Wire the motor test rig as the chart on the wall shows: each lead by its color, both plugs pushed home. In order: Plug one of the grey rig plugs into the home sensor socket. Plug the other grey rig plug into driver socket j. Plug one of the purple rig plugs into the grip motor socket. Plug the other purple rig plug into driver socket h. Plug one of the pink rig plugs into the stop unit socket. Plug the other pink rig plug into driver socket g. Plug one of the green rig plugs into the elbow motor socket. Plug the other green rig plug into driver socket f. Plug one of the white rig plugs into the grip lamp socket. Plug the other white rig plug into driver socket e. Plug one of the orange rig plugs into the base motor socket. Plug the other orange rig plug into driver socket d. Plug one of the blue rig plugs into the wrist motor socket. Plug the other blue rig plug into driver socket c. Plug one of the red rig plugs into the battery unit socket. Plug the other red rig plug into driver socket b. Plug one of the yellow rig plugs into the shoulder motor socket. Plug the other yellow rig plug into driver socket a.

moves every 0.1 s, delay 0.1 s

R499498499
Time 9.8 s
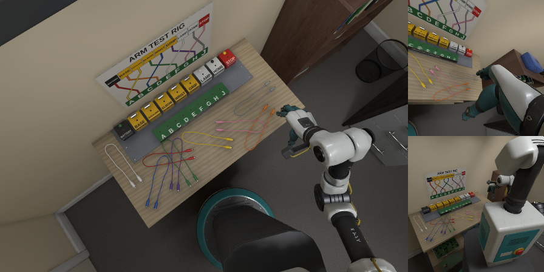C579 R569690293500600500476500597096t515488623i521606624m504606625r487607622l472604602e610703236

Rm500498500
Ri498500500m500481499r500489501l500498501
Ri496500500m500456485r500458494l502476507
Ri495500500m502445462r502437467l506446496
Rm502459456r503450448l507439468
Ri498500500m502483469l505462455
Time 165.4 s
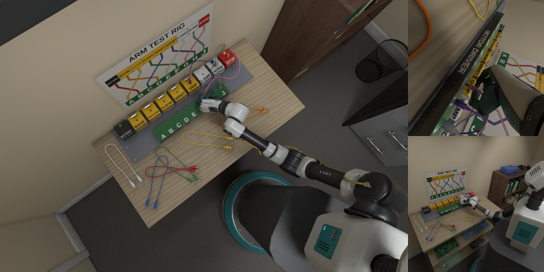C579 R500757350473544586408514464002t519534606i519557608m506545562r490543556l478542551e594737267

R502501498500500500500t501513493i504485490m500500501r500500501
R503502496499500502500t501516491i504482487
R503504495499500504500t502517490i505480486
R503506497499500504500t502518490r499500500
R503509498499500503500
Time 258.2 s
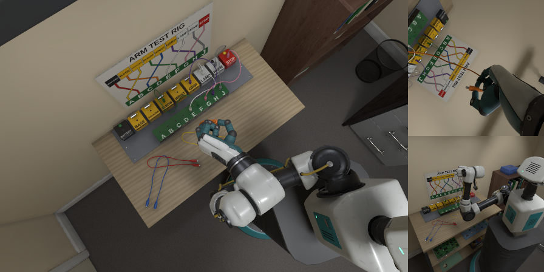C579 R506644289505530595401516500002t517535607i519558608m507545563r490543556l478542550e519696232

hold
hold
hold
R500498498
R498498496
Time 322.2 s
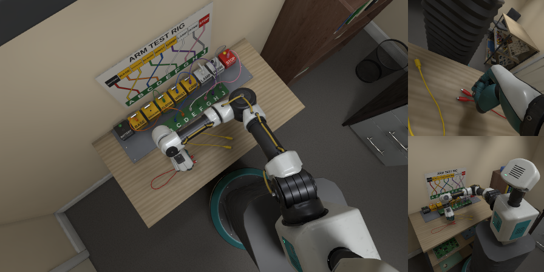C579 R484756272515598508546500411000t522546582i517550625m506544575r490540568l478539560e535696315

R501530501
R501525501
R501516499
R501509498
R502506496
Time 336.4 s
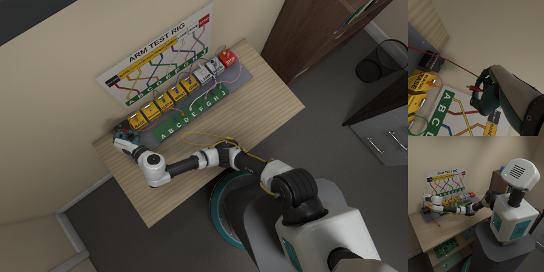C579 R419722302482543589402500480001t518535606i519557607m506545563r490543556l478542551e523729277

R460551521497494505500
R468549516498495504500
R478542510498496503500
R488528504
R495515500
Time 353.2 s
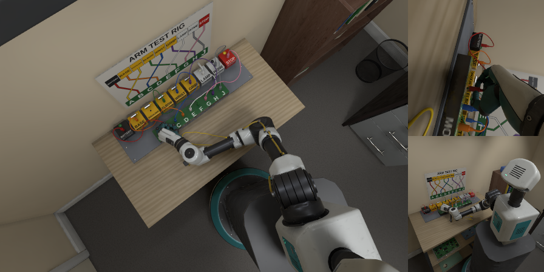C579 R456759315489547587401486495001t516535606i519557607m507545562r489544556l478542551e561726298

Rt503511494i502490495
hold
R500500499500500501500t503517490i503485491m500500501r500499500
R501501499499500503500t504520487i504482488
R501503500499500504500t504521487
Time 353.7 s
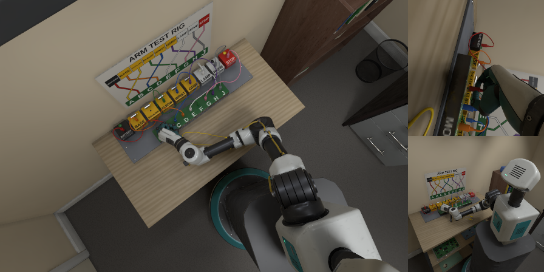C579 R456759315488547587401485495001t516535606i519557607m507545563r489543556l478542551e561726298

R501505500
R501508500500500502500m500500499r500501500
R501510499500500502500
R501510500
hold
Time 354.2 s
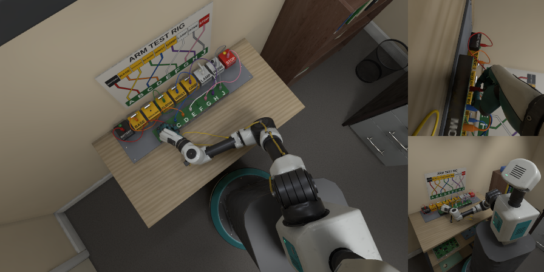C579 R457761315486547587402480495000t514536606i518557607m507545563r490543556l478542551e562727297

hold
R500503500499501499500
R500501500499501498500
hold
R500501500501500499500
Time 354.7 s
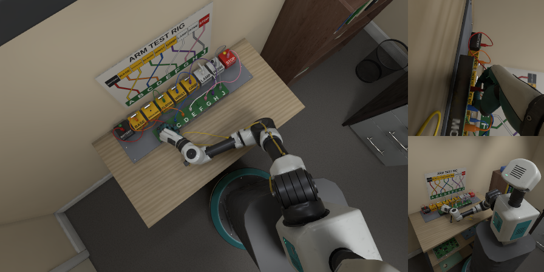C579 R457761315487548587402481495000t514536606i518557607m507545562r490543556l478542551e562727298

hold
hold
R500499499
R500498498t505514492i503487492m500499503r500499501l501499501
R501496493t504503499i501499498m500498507r500499503l501498505
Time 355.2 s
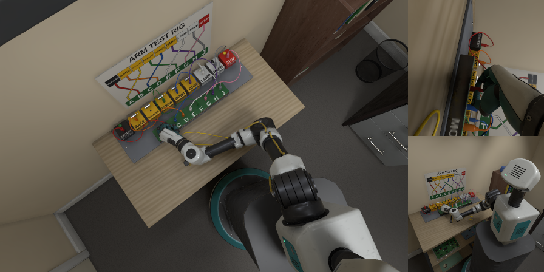C579 R457760315487547587402481495000t515536606i518557607m507545563r490543556l478542551e562727298

R502493486t503494500i499507500m500500508r500498508
R503487478t502492501i499509500m500500509r500498507
R503480473t501491501i499508500l500500502
R503470475t500497500i499503500r500499503l500500502
R502465480r500500502
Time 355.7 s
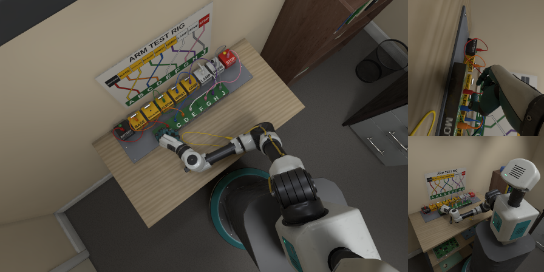C579 R458753306487547587402481495013t518527607i517566607m507544574r490540565l478540557e562731293

R501473489i500499500l500500502
hold
hold
R500499499l501499501
hold
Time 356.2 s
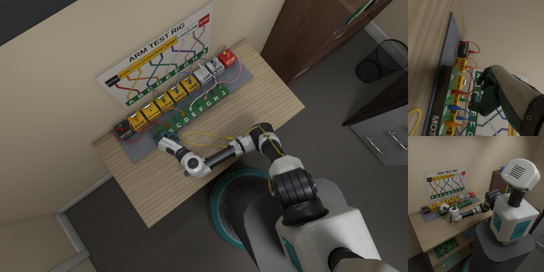C579 R458747303487547587402481495012t518528606i517566607m507544574r490540566l478540559e561730293

R501495498
R501490496
R501485496
R500485499
R500488501
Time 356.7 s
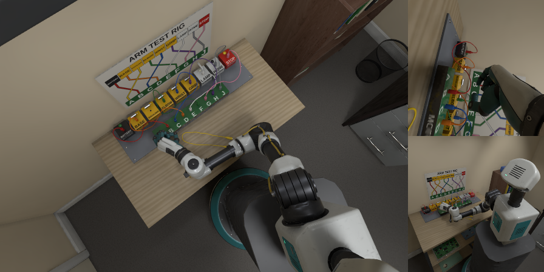C579 R458742302487547587402481495011t518528606i517566607m507544574r490540566l479539560e560729295

R500492501
R500495500
hold
hold
hold
B496498490
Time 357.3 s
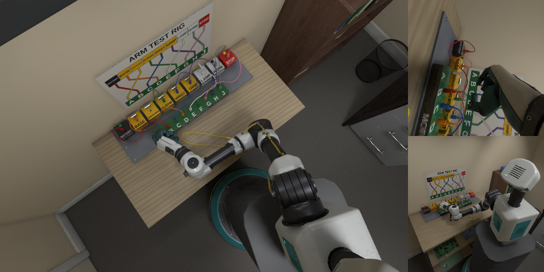C579 R458740303487547587402482495011t518528606i517566607m507544574r490540566l479539560e559728296

B490496473
B484494456
B479493443
B476492437
B477493438
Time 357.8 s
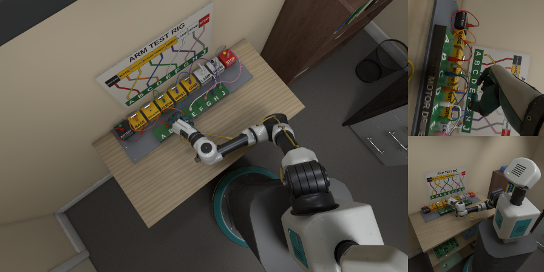C579 R483741327501547588402482511011t518528606i517566607m507544574r490540566l479539560e582727305

B481494448
B486495461
B493497481
hold
hold
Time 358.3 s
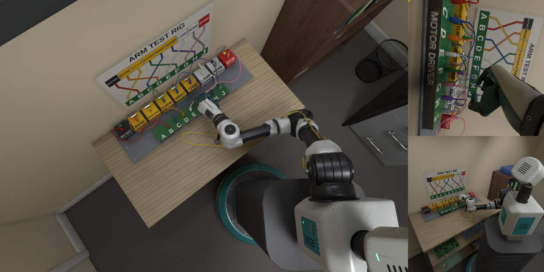C579 R504740342511548587404481522011t518528606i517566607m507544574r490540566l479539560e599728307

hold
hold
hold
R503499494496501495500
R504500488492501488500
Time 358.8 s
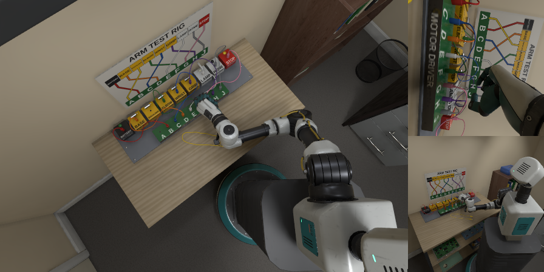C579 R504741341513549586404484523011t518528606i517566607m507544574r490540566l479539560e598728307

R505500483487500481500
R505500483483499476500
R505499483480497474500
R505499483479495474500
R505499484479494476500
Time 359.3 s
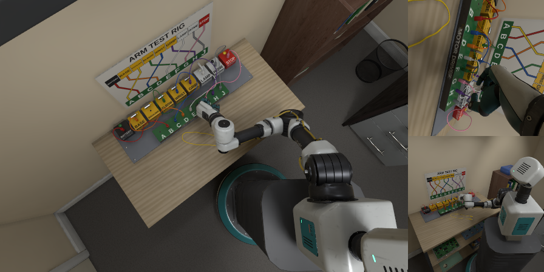C579 R507742332532563571406529517011t518528606i517566607m507544574r490540566l479539560e587727310

R505500484479493478500
R505501484479492479500
R505501484479491481500
R505502485478491483500
R505502485477490484500
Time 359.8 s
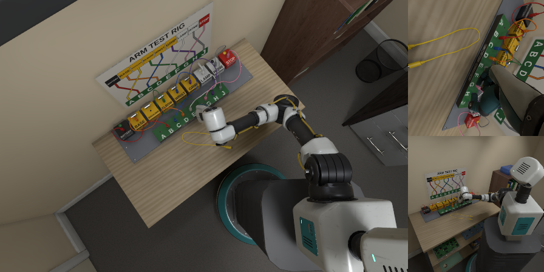C579 R511743324547571553422561487011t518528606i517566607m507544574r490540566l479539560e580713322

R506503484475488485500
R506504483473487486500
R507505483472487488500
R507507483472487491500
R508508483471486493500
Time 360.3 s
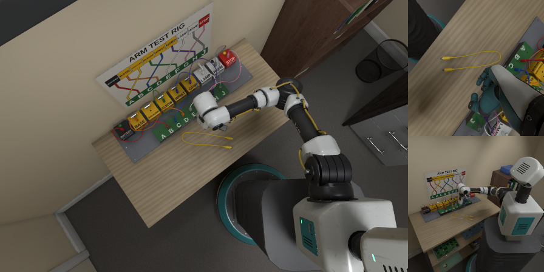C579 R515746316555578531446561442011t518528606i517566607m507544574r490540566l479539560e578700330

R508509483470485494500
R509510484470486496500
R511513484471487498500
R514516484471487501500
R515519484471487502500
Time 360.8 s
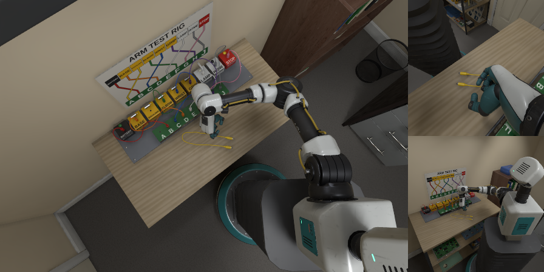C579 R520753307555584503469524408011t518528606i517566607m507544574r490540566l479539560e578701329

R515520487478490502500
R513520490485494502500
R510514493
R506507496
R503503498500500500500
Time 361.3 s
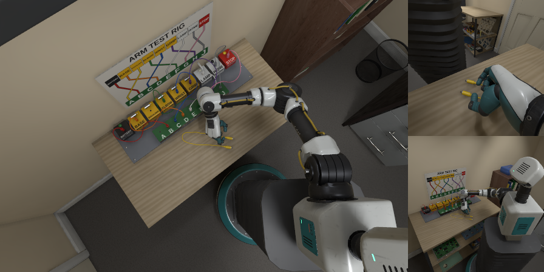C579 R525762302553584488478500402011t518528606i517566607m507544574r490540566l479539560e580707326

hold
hold
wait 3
R501498500
hold
hold
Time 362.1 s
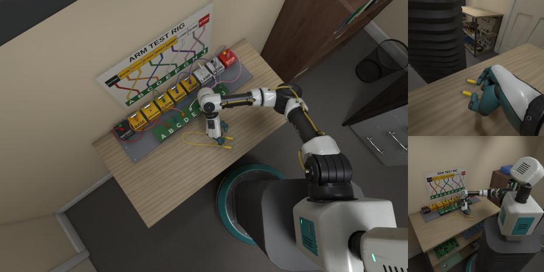C579 R526762302553584488478500402011t518528606i517566607m507544574r490540566l479539560e580707326

hold
R510510497500499500500
R518522495500498501500
R517526495
R509522497
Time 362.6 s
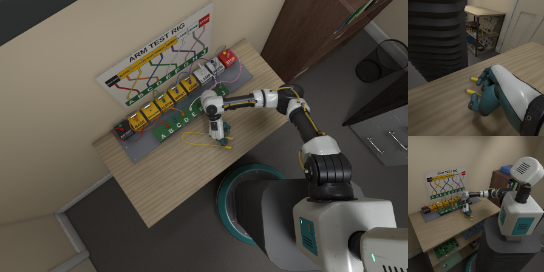C579 R531769301553584489480500402011t518528606i517566607m507544574r490540566l479539560e583709325

R503518498
R501515499
R500509499
hold
Rt499505501i500496501
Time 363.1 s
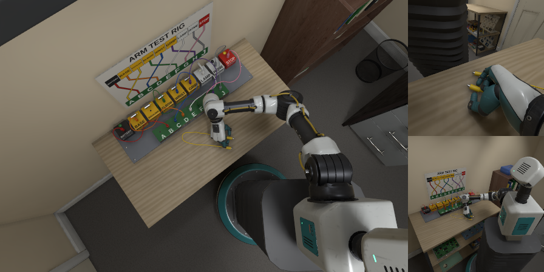C579 R531775301552585489480499402011t519528606i518565607m507544574r490540566l479539560e583714322

hold
hold
Ri500496501
Ri500496501
Rt498498500i500496501
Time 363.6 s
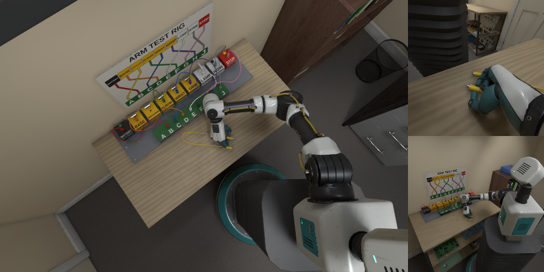C579 R531775300552585489480499402005t520533606i518560607m507544574r490540566l479539560e583714322

Rt498497500i500496501
Ri500496501
Ri500496501
Ri500496501
Rt498502500i500499500
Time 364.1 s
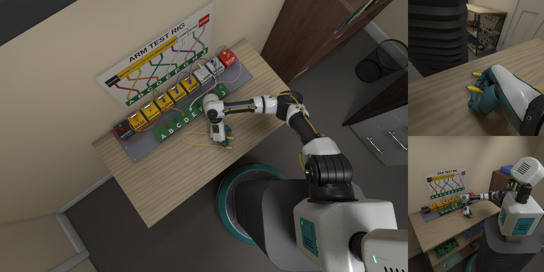C579 R531775300552585489480499402004t519531606i519556607m507544574r490540566l479539560e583714322

Rt499506498i501496498m500500497r500500498l500500498
Rt499511496i501492496r500500497
Rt500511496i502491496m500500497l501500497
R502500501i502490496m500500497r500500497
R502494501m500500497r500500497l501501497
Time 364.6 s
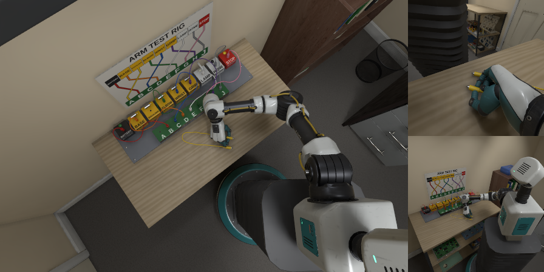C579 R531775300552585489480499402001t519534606i520556607m507544571r490540563l479539557e583714322

R502485500t500510496i501489495m500500497
R500476499t500509496i501491495m500500497r500500497l500500498
R500473499t499505497i499494497m500500497l500500498
R501476499t499504497i498495497m500500497r500501497l500500498
R501483498m500500497r500501497l500501498
